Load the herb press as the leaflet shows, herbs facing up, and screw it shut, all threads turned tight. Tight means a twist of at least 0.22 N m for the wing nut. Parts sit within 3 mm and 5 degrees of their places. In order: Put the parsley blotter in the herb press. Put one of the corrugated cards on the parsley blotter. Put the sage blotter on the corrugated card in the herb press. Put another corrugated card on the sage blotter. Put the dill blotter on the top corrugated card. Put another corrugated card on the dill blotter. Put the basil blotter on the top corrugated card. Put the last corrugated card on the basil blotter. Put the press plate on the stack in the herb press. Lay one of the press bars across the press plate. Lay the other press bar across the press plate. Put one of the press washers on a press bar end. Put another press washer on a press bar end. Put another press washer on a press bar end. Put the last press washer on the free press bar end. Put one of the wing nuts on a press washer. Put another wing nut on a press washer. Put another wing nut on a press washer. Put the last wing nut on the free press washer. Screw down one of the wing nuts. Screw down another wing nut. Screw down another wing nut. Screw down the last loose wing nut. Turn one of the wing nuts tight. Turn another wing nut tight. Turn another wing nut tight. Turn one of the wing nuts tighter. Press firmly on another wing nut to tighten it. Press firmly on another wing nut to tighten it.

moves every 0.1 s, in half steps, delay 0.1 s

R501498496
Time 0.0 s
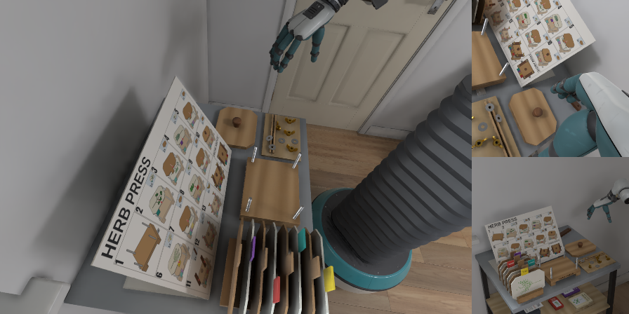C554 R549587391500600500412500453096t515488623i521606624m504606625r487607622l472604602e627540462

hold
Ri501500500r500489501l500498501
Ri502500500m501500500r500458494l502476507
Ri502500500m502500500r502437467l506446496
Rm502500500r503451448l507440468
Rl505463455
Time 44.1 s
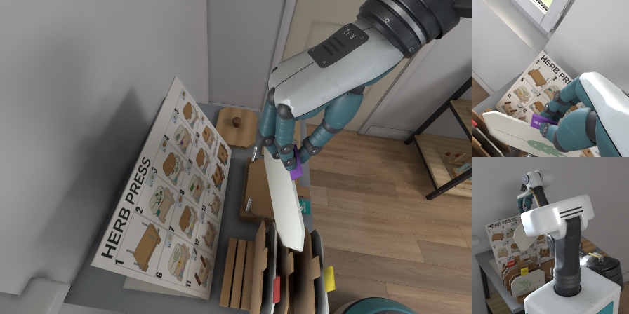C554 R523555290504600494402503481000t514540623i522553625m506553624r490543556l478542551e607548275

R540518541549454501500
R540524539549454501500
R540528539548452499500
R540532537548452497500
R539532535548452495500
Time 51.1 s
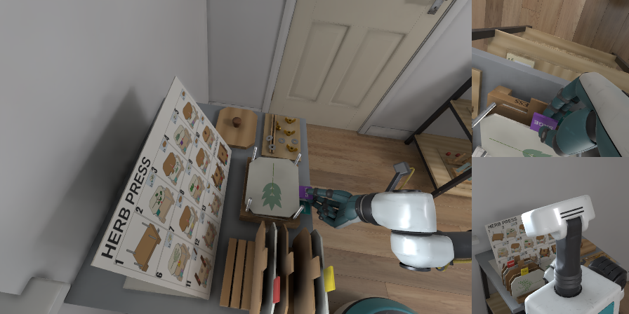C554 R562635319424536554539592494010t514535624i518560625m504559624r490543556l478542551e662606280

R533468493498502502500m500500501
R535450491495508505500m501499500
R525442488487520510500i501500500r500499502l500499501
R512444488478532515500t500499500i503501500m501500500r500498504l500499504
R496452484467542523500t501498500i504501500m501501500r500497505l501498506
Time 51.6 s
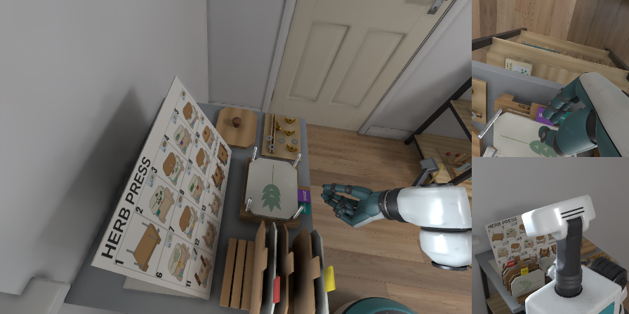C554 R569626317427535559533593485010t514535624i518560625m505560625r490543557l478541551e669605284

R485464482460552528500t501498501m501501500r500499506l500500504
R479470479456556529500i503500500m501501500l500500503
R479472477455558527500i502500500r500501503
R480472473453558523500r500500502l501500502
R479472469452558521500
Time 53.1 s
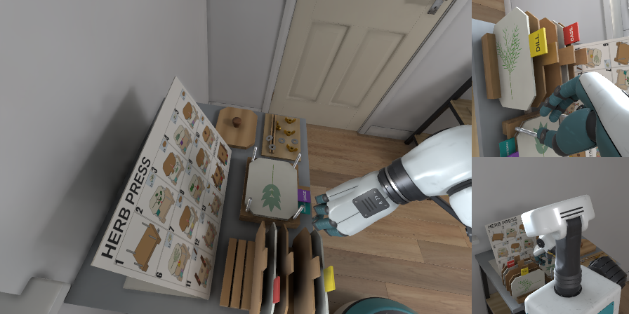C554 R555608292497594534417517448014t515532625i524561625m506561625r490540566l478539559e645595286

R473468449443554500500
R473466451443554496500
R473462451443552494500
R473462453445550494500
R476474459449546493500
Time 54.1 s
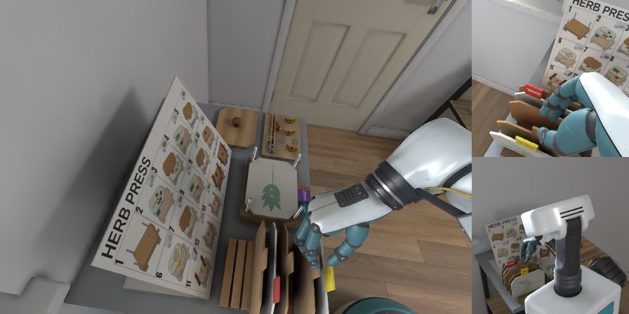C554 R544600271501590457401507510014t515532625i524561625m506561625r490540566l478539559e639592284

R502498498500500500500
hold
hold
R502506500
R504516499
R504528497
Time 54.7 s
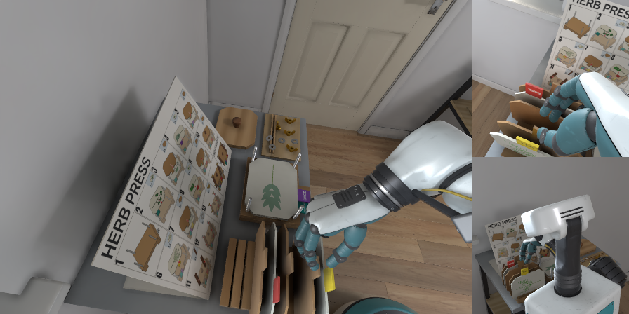C554 R544601271501590457401507510014t515532625i524561625m506561625r490540566l478539559e639593283

R502532498
R500528498
R500520498
R500510498
R502506498
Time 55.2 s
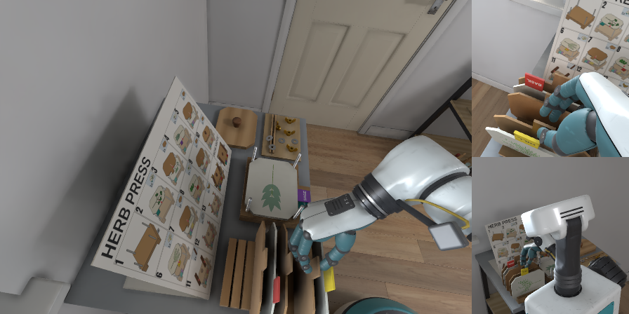C554 R544609271502590457401507510014t515532625i524561625m506561625r490540566l478539559e641595282

hold
hold
hold
Rt500506500i500495500m500496501
R502498498502500500500
Rt500506500i500494500m500495500
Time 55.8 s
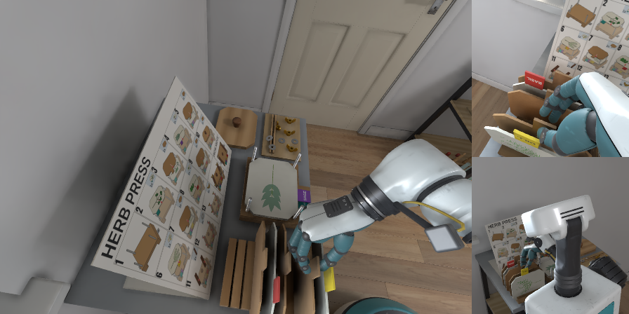C554 R544610271501590457401506511011t515534625i524560626m506559625r490540566l478539559e642595282

R503498495t500506500i500494500m500494500
Rt500501500i500495500m500494500
Rt501508497i499497498m500497498r500500499
Rt502517493i498494497m500495496r500500497l501500498
Rt503524490i498492496m499493495
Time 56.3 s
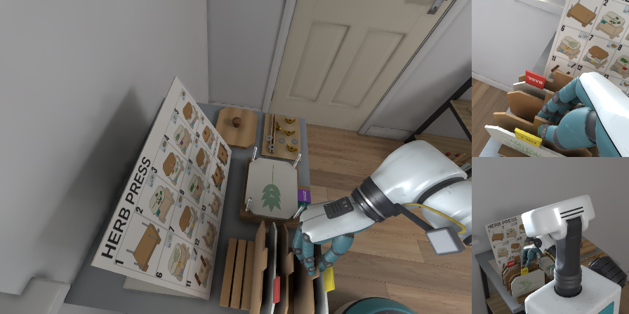C554 R544610271501591458401506511001t515537625i524553626m506553626r490540566l478539559e642595282

Rt503521491i498491496m499492495r500500497l501501497
Rt502521491i497489495m499490495r500500497
Rr500500497l500500498
Rr500500497l500500498
hold
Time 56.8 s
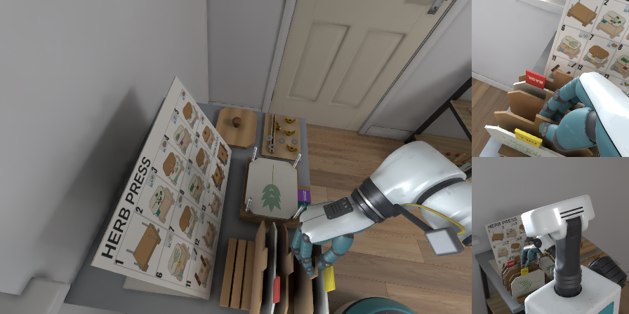C554 R544610271501591458401507511000t515540624i523554625m506554625r490540561l479540555e642595282

R502490500r500501497l500501498
R502480500
R502458498l500501498
R502436498r499501498l500501498
R502414498
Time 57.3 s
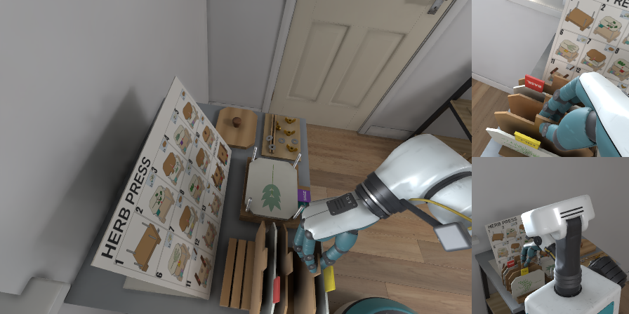C554 R544605271501591458401506511000t514540624i523554625m506554625r490541557l478541552e641594282

R502398498
R502386498r500502499
R502376498
R504380499502498500500
R507390503508494501500
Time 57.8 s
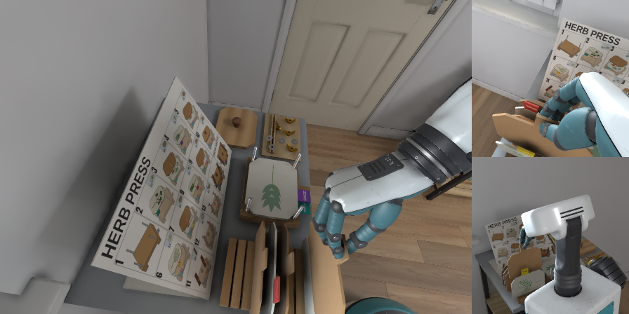C554 R544578271501591458401506511000t514540624i523554625m506554625r490543556l478542551e631585284

R508408513517486504500
R514434524529474508500
R517464534540466509500
R520488540548460509500
R520508542549456507500
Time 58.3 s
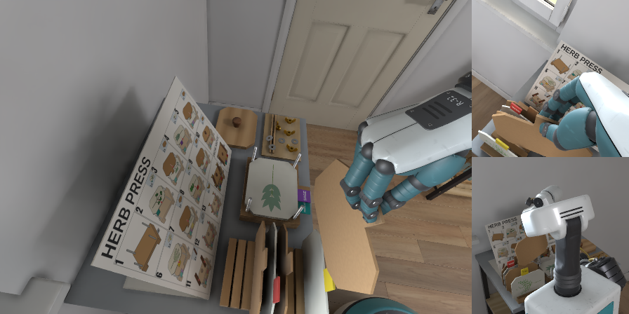C554 R546562278502598480400501492000t514540624i523554625m506554625r490543556l478542551e622574284

R520522544551456507500
R520530544549456505500
R520532544549454503500
R520534544549454501500
R520532544550454499500
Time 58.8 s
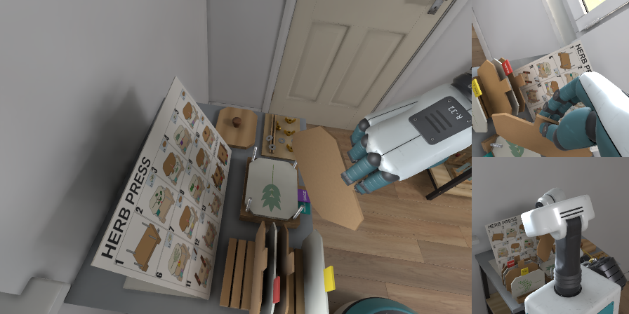C554 R551569291497597524411508455000t514540624i523554625m506554625r490543556l478542551e625577287

R518532544550454497500
R518530542548452497500
R518530540546452496500
R518528540548452493500
R517526538547454491500
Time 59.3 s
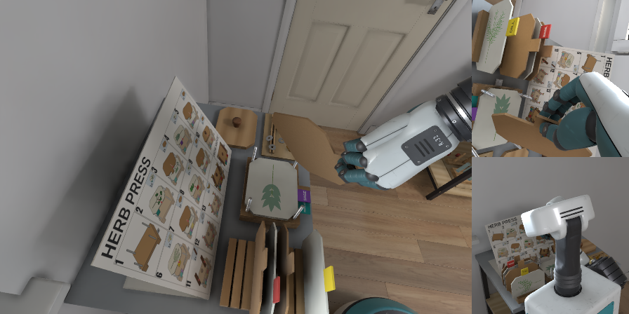C554 R554577304482580558436535432000t514540624i523554625m506554625r490543556l478542551e632582290

R517524536547452489500
R517524534547452487500
R515524532545452488500
R514522530544452486500
R514520528544452484500t502520492i499490496
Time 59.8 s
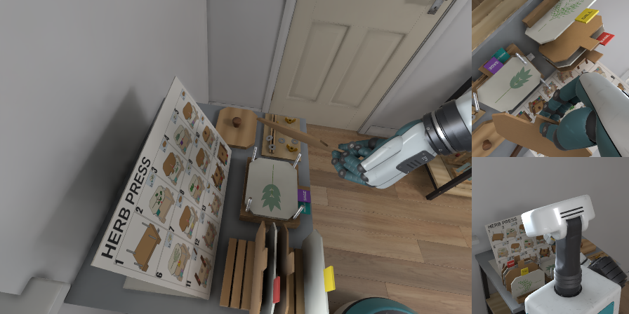C554 R557584314460555573470568433000t514540624i523554625m506554625r490543556l478542551e640587293

R514518526544452482500
R511518523544452482500
R513518520542452480500
R513516518541452478500
R512516516541454478500
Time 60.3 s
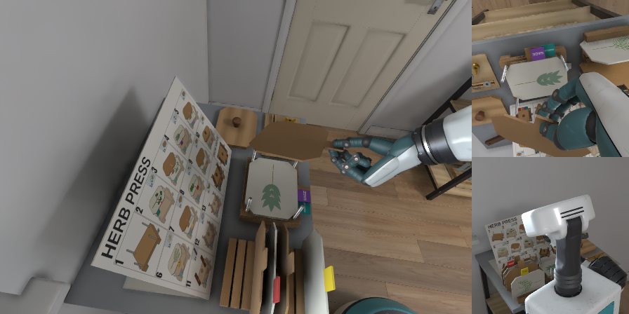C554 R559589321436536568508591459000t514540624i525553625m506554625r490543556l478542551e648591295

R512514514539456478500
R509512509531464479500
R507506505522474485500
R504504501513486492500
R502500500506492497500
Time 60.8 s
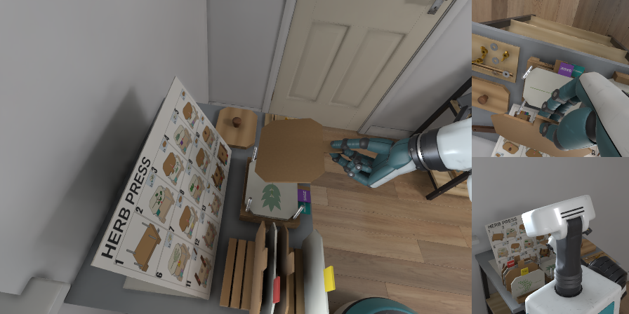C554 R561592324422531555532594491000t514540624i525553625m506554625r490543556l478542551e654593297

hold
hold
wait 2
R500512498
R500530498500500502500
R500554500501500504500t503520492m499489494
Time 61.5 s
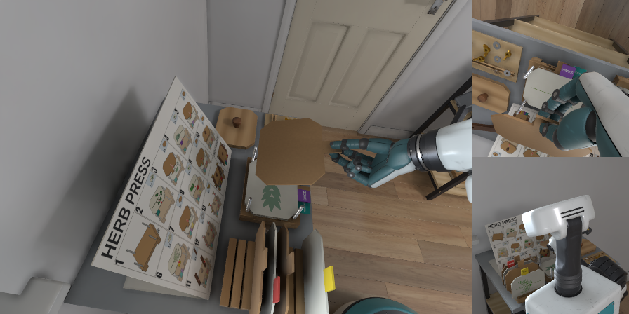C554 R561593324421531553532594493000t514540624i525553625m506554625r490543556l478542551e656593297

R498568498499500506500
R498576498
R500572498501498504500
R502568498
R502564498501500504500
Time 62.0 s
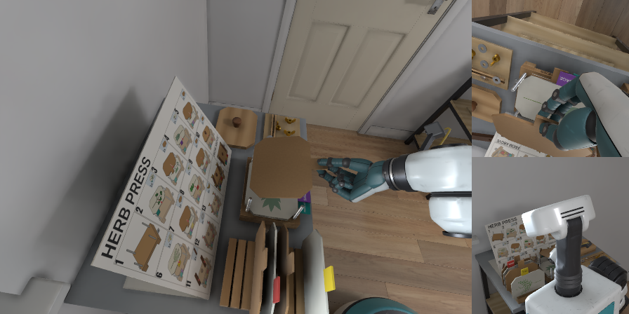C554 R560610324420529553529595493000t515540624i525553625m505554625r490543556l478542551e662599293

R502560498
R502558498500500502500
R502552500
R502546498499500496500
R502532498498500488500
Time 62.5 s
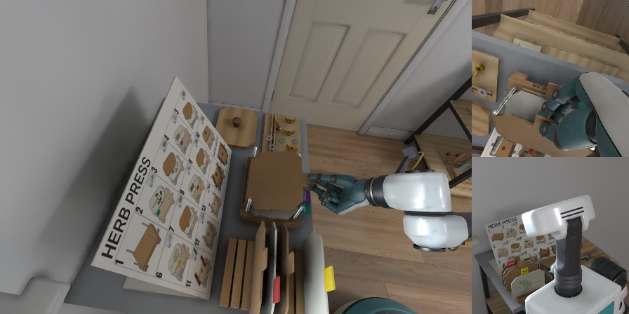C554 R560627324420527553527596493000t515540624i525553625m505554625r490543556l478542551e666603288

R502522498497500480500
R502512498497500480500
R502504498498500484500
R502500498
Ri496488495
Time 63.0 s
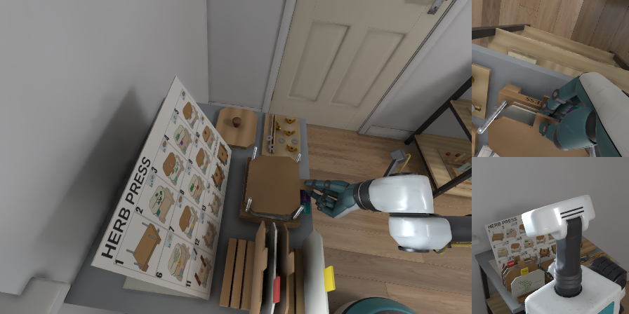C554 R560633324424538552540591491000t515540624i525554625m505553625r490543556l478542551e661603285

R502498498
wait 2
Rt501510497i499494498m500495498
Rt501500500i501500500m500499500
Rt500498500i500502500m500502500
Rt500496500i500504500m500504500
Rt500494499i500506499m500506499r500499502l500499501
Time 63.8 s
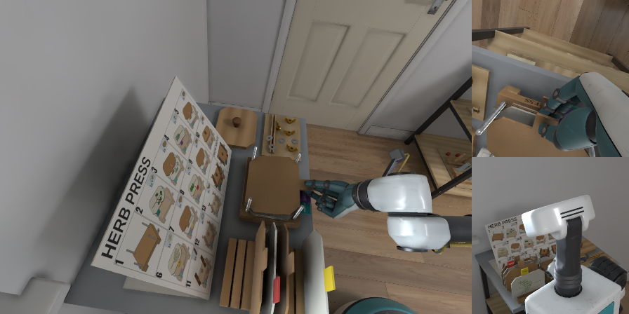C554 R560633324424539552541591491003t515538624i524557626m505555626r490543556l478542551e661603285

Rt500494500r500496503l500500503
Rt500497500i500502500r500499505l500499503
Rm501503501r500499503l501498506
Rr500501505l501499503
Rm501503501r500499505l500500503
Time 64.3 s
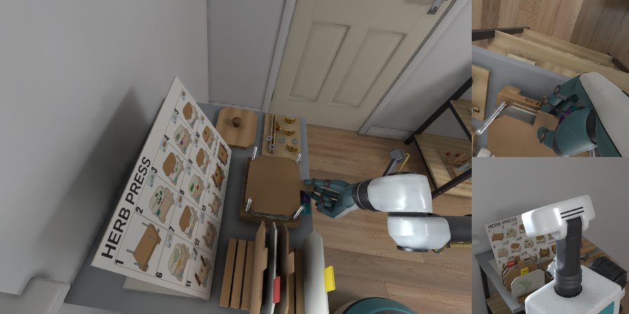C554 R560633324424539552541591491013t515533624i524561626m506560625r490541561l478540556e661603285

Rr500499504l500500502
Rm501503501r500500502
Rr500500501
Rm500503501l501500501
R506498499
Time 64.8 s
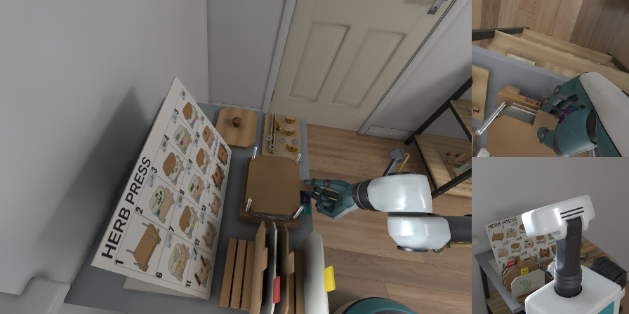C554 R560633324424539552541591491013t515533624i524561626m507561625r490540566l478540559e661603285

R512496498l500499501
R522494495
R527486494
R535468491498502502500m500499500
R535450489495508505500
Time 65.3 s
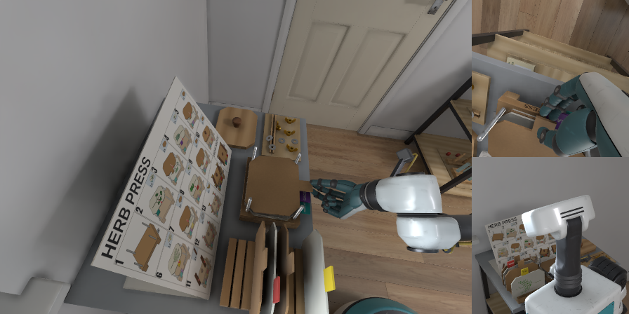C554 R565632323425539552541591491014t515533624i524561626m507563626r490540566l478539560e665603287

R526440484486520512500
R513442480476532519500m500499500
R501450476467544527500
R490460473462552530500
R485466468458556530500
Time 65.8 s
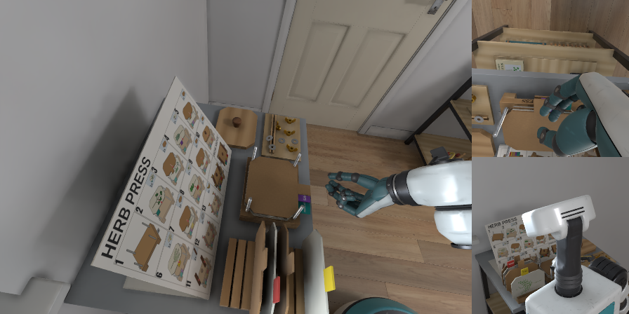C554 R570619319433539563521591465014t515533624i524561626m507561626r490540566l478539560e668600294

R485470464456558530500
R485472462454558529500
R485472462451556527500
R486472458449556525500
R486474456449556523500
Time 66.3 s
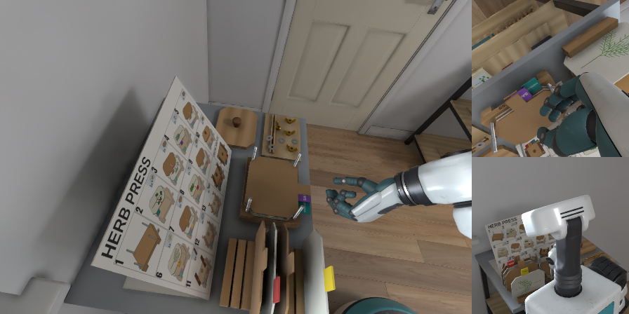C554 R566613311457554573473569433013t515533624i524561626m507561626r490540566l478539560e663599293

R483476454448556521500
R483476452448554519500
R483476448446554518500
R482476446444554516500
R480476446444552516500
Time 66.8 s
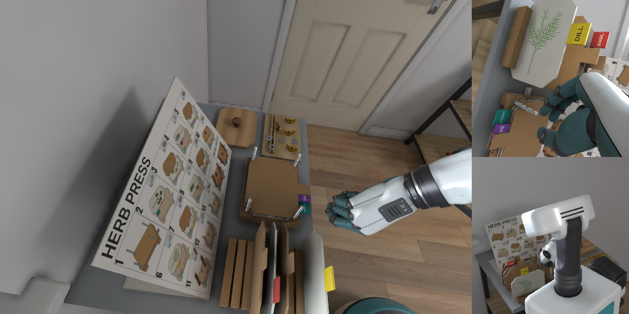C554 R563609298479579557430528434013t515533624i524561626m507561626r490540566l478539560e658599291

R480476446441550514500
R478476445441550510500
R478474445439550509500
R478472443438550507500
R480470444438548505500
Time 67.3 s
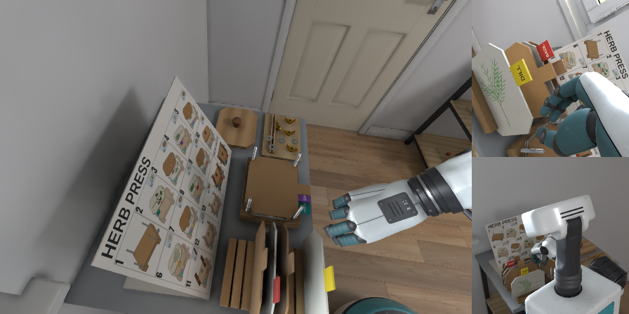C554 R557604283487598517406493467013t515533624i524561626m507561626r490540566l478539560e654599288

R478468447436546503500
R479470448436544503500
R481482454444538502500
R486494462452532501500
R492508475467520499500
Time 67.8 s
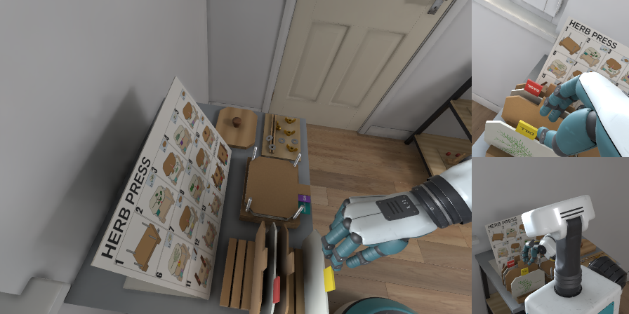C554 R552598269482594470402485510013t515533624i524561626m507561626r490540566l478539560e652599284

R496512486484510500500
R499510494494504501500
R502504498498502500500
hold
hold
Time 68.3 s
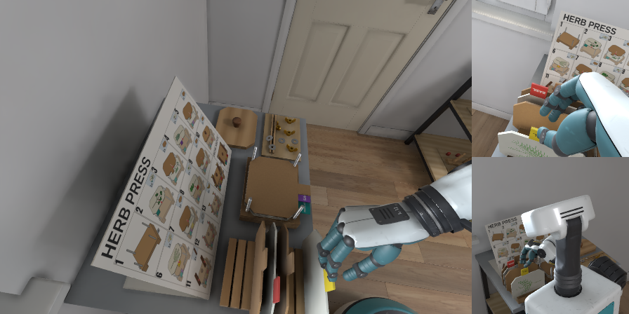C554 R551600266480590461403487519013t515533624i524561626m507561626r490540566l478539560e654601283

hold
R502508498
R501520496
R501534496
R502538498
R502530498
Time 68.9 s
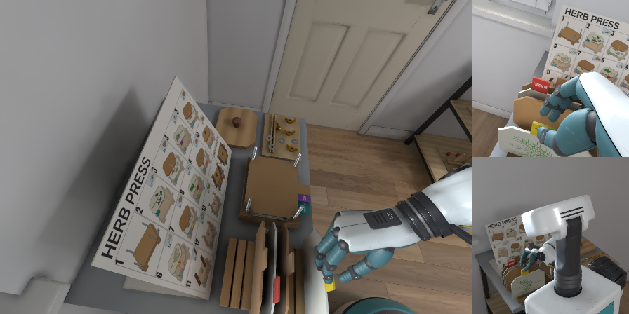C554 R551606266480590461403487519013t515533624i524561626m507561626r490540566l478539560e655602281

R502518498
R502506498500500500500
hold
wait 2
Rt500504501i500494500m500494500
hold
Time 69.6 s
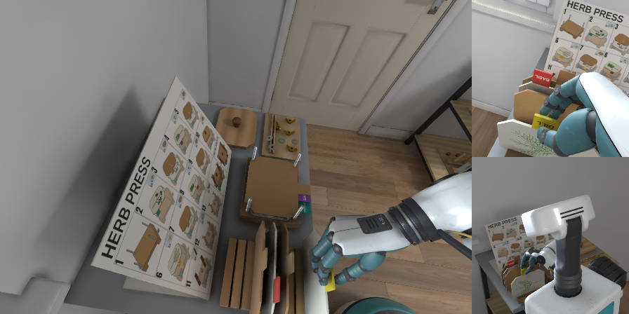C554 R551610266481590461403487519013t515533624i524561626m507561626r490540566l478539560e657603281

Rt500505500i500494500m500494500
Rt500506499i500494499m500494499
Rt500506499
Rt500506498i499497499
Rt502516494i498494497m499493496r500500498l501501498
Rt503525489i497489495m498489493r500500497
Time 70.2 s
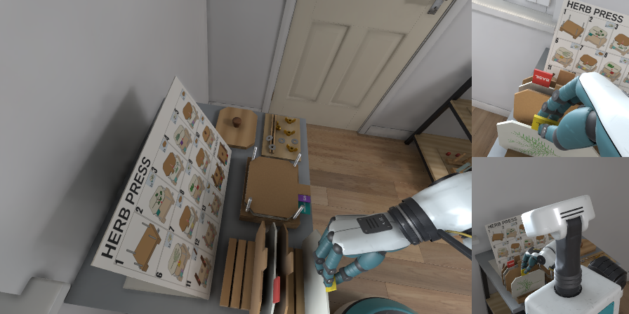C554 R551610266481590461403487519001t515538625i524553626m507554626r490540566l478539560e657603281

Rt503527488i497487495m498487493r500500497l501501497
Rm499487493r500500497
Rr500500497l501500498
Ri496488494r500500497l500500498
Rr500500497l500500498
